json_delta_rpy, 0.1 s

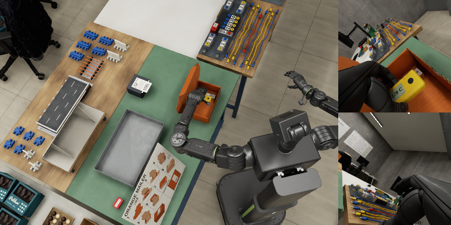R 500 -255 212, 63 34 -69, 68 18 71, 66, tips 13 0 105, 18 79 105, 3 79 105, -11 79 102, -23 80 90. L 580 229 93, 4 -3 -100, -82 56 -5, 37, tips 13 -12 104, 17 -62 106, 4 -62 105, -11 -62 102, -23 -58 91. Base. Camera -297 490 1853, 42 -2 -91, -21 -97 -8

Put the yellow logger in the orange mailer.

{"left": {"position": {"x": -0.2, "y": -0.1, "z": -17.1}, "rotation": {"roll": -0.1, "pitch": 0.2, "yaw": 0.0}, "grip": 0.28}}
